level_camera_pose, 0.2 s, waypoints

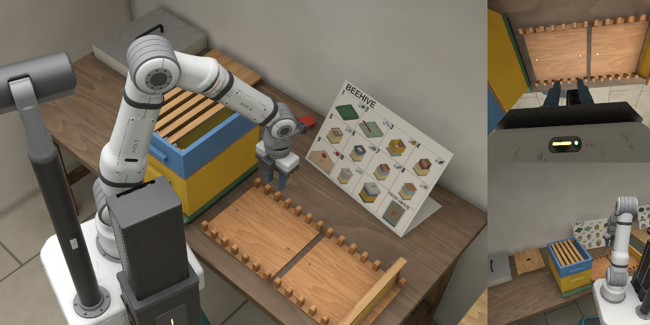R 88 1288 1127, 0 100 0, 73 0 -69, 32. Base. Camera 1552, 0 73 68, 100 0 0
R522822532500600500573500431032 B500500500

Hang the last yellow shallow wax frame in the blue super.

R531827521500600500573500431032
